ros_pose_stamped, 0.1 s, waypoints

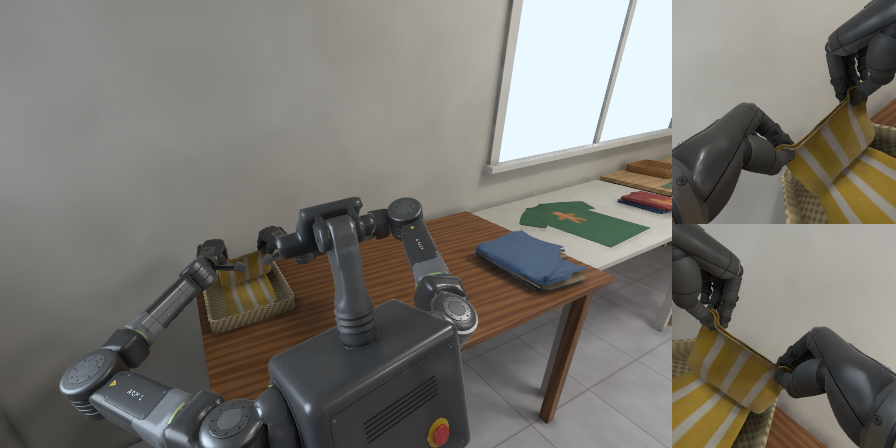R 718 -64 162, 66 12 -74, 73 13 67, 0, tips 15 41 123, 22 51 126, 3 48 125, -13 47 121, -28 49 110. L 735 62 162, 61 -29 -74, -67 32 -67, 0, tips 16 -38 124, 21 -51 126, 5 -47 124, -13 -47 122, -27 -49 110. Base. Camera -273 256 701, 77 -48 -41, -54 -84 -5
right_pose: {position: {x: 0.7175, y: -0.0643, z: 0.1616}, orientation: {x: 0.599, y: 0.716, z: 0.275, w: 0.231}}
right_gripper: {position: 0.0000}
right_thumb: {thumb_x: 0.0149, thumb_y: 0.0408, thumb_z: 0.1234}
right_index: {index_x: 0.0220, index_y: 0.0514, index_z: 0.1258}
right_middle: {middle_x: 0.0030, middle_y: 0.0479, middle_z: 0.1253}
right_ring: {ring_x: -0.0125, ring_y: 0.0466, ring_z: 0.1213}
right_little: {little_x: -0.0279, little_y: 0.0489, little_z: 0.1095}
left_pose: {position: {x: 0.7348, y: 0.0622, z: 0.1620}, orientation: {x: -0.497, y: 0.790, z: -0.305, w: 0.192}}
left_gripper: {position: 0.0000}
left_thumb: {thumb_x: 0.0160, thumb_y: -0.0380, thumb_z: 0.1241}
left_index: {index_x: 0.0213, index_y: -0.0506, index_z: 0.1257}
left_middle: {middle_x: 0.0050, middle_y: -0.0474, middle_z: 0.1243}
left_ring: {ring_x: -0.0128, ring_y: -0.0469, ring_z: 0.1220}
left_little: {little_x: -0.0272, little_y: -0.0494, little_z: 0.1096}
base: {forward: 0.0000, left: 0.0000, turn_left: 0.000}

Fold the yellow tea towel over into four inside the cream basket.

right_pose: {position: {x: 0.7156, y: -0.0641, z: 0.1650}, orientation: {x: 0.598, y: 0.716, z: 0.275, w: 0.232}}
right_gripper: {position: 0.0002}
right_thumb: {thumb_x: 0.0210, thumb_y: 0.0795, thumb_z: 0.0991}
right_index: {index_x: 0.0184, index_y: 0.0279, index_z: 0.1132}
right_middle: {middle_x: 0.0050, middle_y: 0.0354, middle_z: 0.1177}
right_ring: {ring_x: -0.0126, ring_y: 0.0466, ring_z: 0.1213}
right_little: {little_x: -0.0277, little_y: 0.0498, little_z: 0.1095}
left_pose: {position: {x: 0.7320, y: 0.0628, z: 0.1651}, orientation: {x: -0.495, y: 0.788, z: -0.309, w: 0.195}}
left_gripper: {position: 0.0005}
left_thumb: {thumb_x: 0.0209, thumb_y: -0.0788, thumb_z: 0.0997}
left_index: {index_x: 0.0183, index_y: -0.0239, index_z: 0.1115}
left_middle: {middle_x: 0.0050, middle_y: -0.0370, middle_z: 0.1180}
left_ring: {ring_x: -0.0128, ring_y: -0.0474, ring_z: 0.1219}
left_little: {little_x: -0.0271, little_y: -0.0494, little_z: 0.1096}
base: {forward: 0.0002, left: 0.0005, turn_left: -0.001}
